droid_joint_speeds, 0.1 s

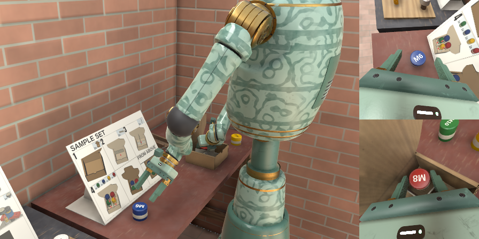R joints 32 11 -106 58 28 -95 -9, 344 -201 50, 53 -53 -67, -71 -71 0, 57. L joints 25 30 -84 78 36 -111 -2, 317 324 98, 28 69 -67, 93 -37 0, 85. Torso joints 577. Base. Camera -297 1161 784, 46 -81 -37, -86 -50 1

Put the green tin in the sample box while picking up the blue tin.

[0.04, 0.22, 0.13, 0.50, 0.09, -0.36, 0.03, 0.48, 0.00, -0.01, 0.00, -0.01, 0.00, 0.00, -0.01, 0.23, 0.000, 0.000, 0.000, 0.00]
